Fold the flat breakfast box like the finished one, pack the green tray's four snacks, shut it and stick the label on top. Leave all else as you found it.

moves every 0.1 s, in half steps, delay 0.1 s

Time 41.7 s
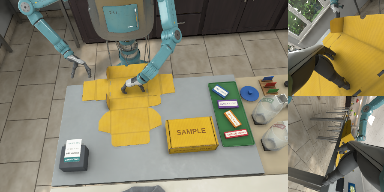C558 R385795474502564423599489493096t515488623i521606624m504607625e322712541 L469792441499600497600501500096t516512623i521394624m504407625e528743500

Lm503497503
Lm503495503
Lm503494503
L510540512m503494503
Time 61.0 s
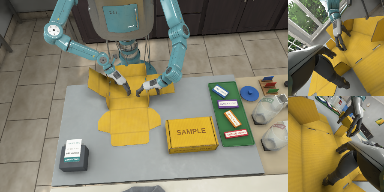C558 R453793447502600498572497430096t514488622i521604624m504606624e373708476 L492780427486599499599514508096t515512623i521398625m504395625e537733494

hold
Rt501506501m501502501
hold
Lt500499501i500499500m500501500
Rt501506501m501501501 L500504496t500496501i500502500m500505500
L500508496t500494502
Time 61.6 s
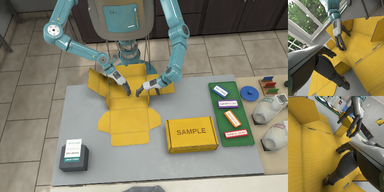C558 R453792447502600498572497431096t514488622i521604624m504606625e373708476 L492780427486599499599514508096t515512623i521398626m504394626e537733494

Rm501500502 L500508494498500500500t500494501i500504500m500504500
Rt502507502 L500508494t500495501i500504500m500504500
Rm501499502 L500508494i500504500m500504500
L498508496t500498500i500504500m500504500
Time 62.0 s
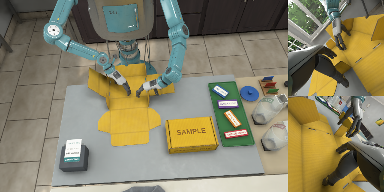C558 R453792447502600497572497431096t515488622i521604624m504606625e373708476 L492781426486599498599514507089t515506624i521403626m504400625e537733494

L498508496i500503500m500505500
L498508496498500500500i500503500m500505500
Rt502507501 L500508494t500499499i500503500m500505500
L500508494t500497500i500503500m500505500
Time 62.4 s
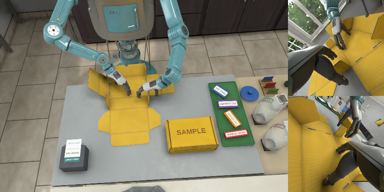C558 R453792447502600497572496431096t515487622i521604624m504605626e372708477 L491782426486599497599514507081t515503625i521407626m504406625e536733494

Lt500496500i500503500m500505500
Rt502507502m501499501 L500506494t500496500i500503500m500505500
L500508494498502500500t500496500i500503500m500505500
Rm500498501 L498508494t500496500i500503500m500505500
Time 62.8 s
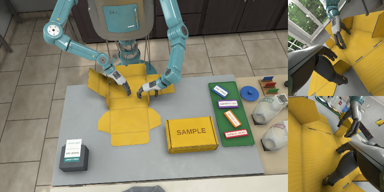C558 R453792447502600497572496431096t515488622i521604624m504606626e372708477 L491783425486599497599514507072t515499625i521411626m504412625e536733494

L498508496t500496500i500504500m500505500
L500508496t500496500m500505500
Lt500496500i500504500m500505500
Rt502507501 Lt500496500i500504500m500505500
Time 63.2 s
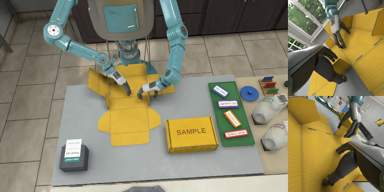C558 R453792447502600497572496431096t515487622i521604624m504605625e373708476 L491784425486599496599514506061t515494625i521416626m504419626e535733493

Lt500496500i500504500m500505500
Lt500496500i500504500m500505500
Rt502507502m501497501 Lt500496500i500505500m500505500
Lt500495500i500505500m500505500
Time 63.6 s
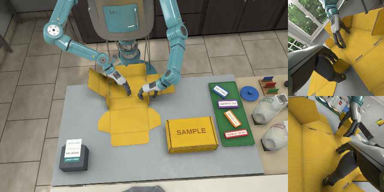C558 R453792447502600497572497431096t515488622i521604624m504606625e373708476 L491784425486599496599514506052t515490625i521420626m504424626e535733493

Lt500496500i500506500m500505500
L498502498t500495500i500506500m500505500
Lt500495500i500506500m500506500
Lt500495500i500506500m500506500
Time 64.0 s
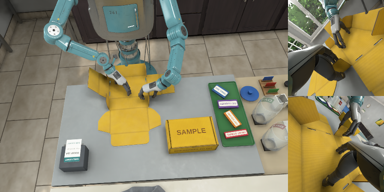C558 R453793447502600497572497431096t515487622i521604624m504605625e373708476 L491784425486599496599514506041t515485625i521427626m504431626e535733493

Rt502507501m500497502 Lt500495500i500506500m500506500
Lt500495500i500506500m500506500
Lt500494500i500507500m500506500
Rt502507502 Lt500494500i500507500m500506500
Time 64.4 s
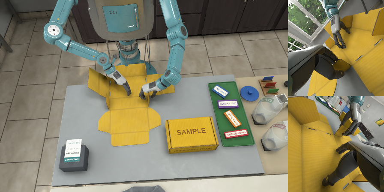C558 R453792447502600497572497431096t515488622i521604624m504606625e373708476 L491784425486599496599514506027t516479625i521435626m504438626e535733493

Lt500494500i500507500m500506500
Rm501496502 Lt500494500i500507500m500506500
Rt503508502m501496502 Lt499494500i500507500m500506500
Lt499494499i500507499
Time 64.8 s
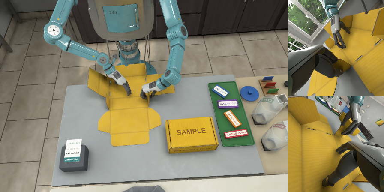C558 R453792447502600497572496431096t515487622i521604624m504605625e373708476 L491784425486599496599514506010t516471625i521444626m504447626e535733493

Lt500494499m500502499
R496532506 Lt500494499i500502499
Lt500495500
R496534506 Lt500496499i500503499m500502499
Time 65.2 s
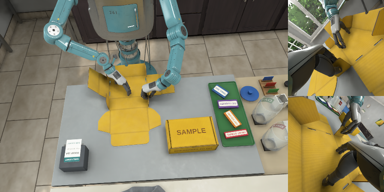C558 R453792447502600497572496431096t515487622i521604624m504605625e373708476 L491784425486599496599514506001t515466624i521450625m504449625e535733493

Lt501492497i499508497m500505498
L500502498498500500500t502487495i499511496m500507497
L498500506488498498500t502486495
Rm501495502 L497494520474496497500t502485495i499510496
